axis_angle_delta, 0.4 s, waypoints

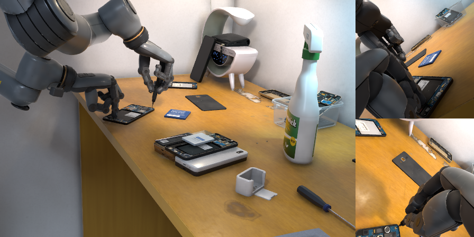R 582 -165 63, 0 1 -100, 96 -28 0, 0, tips 19 40 122, 24 54 124, 6 55 124, -14 43 56. L 464 -154 16, 46 -13 -88, -85 23 -48, 0, tips 23 -44 81, 23 -39 120, 6 -44 75, -13 -40 67. Base. Camera -174 -1048 377, 65 68 -32, 73 -68 4

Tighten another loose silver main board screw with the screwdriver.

right position: -0.3 -0.2 -0.4; rotation: 0.00 0.00 -1.00 39.8; thumb: 0.1 2.1 -1.0; index: -0.1 -1.1 -0.5; middle: 0.0 -1.4 -0.8; ring: 0.0 0.0 0.0
left position: 0.1 0.2 -0.7; rotation: 0.81 0.58 0.07 0.5; thumb: 0.0 0.0 -0.1; index: 0.0 0.4 -0.2; middle: 0.0 0.0 0.1; ring: 0.0 0.0 0.0
base: 0.0 0.0 0.0
